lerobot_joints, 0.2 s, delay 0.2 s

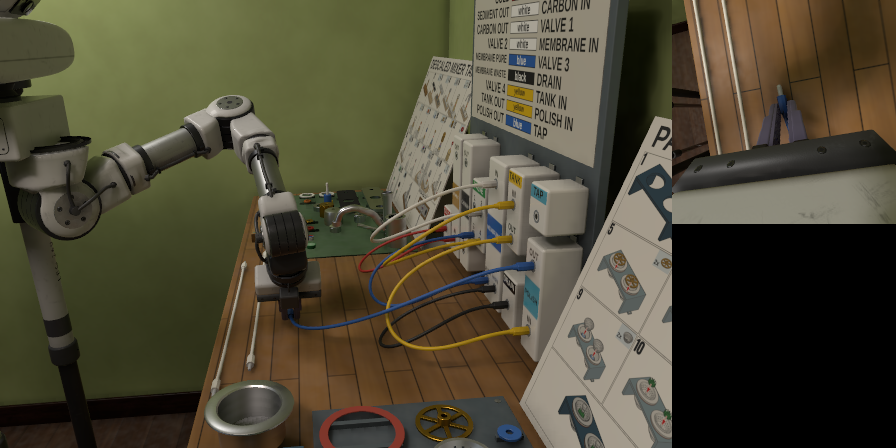R joints -43 107 106 125 -91 -97 -171, 615 2 26, -2 50 -86, 100 4 0, 11. Torso joints 637. Base. Camera 659 -950 505, 5 95 -31, 100 -6 -4
{"j1.pos": -42.7, "j2.pos": 107.0, "j3.pos": 105.8, "j4.pos": 124.7, "j5.pos": -91.1, "j6.pos": -97.4, "j7.pos": -171.3, "grip.pos": 10, "t1.pos": 636.6, "forward.pos": 0.0, "left.pos": 0.0, "turn_left.pos": 0.0}

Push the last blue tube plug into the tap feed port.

{"j1.pos": -48.1, "j2.pos": 115.3, "j3.pos": 91.7, "j4.pos": 127.6, "j5.pos": -98.6, "j6.pos": -101.4, "j7.pos": -158.3, "grip.pos": 0, "t1.pos": 637.3, "forward.pos": -0.1, "left.pos": 0.0, "turn_left.pos": 0.0}
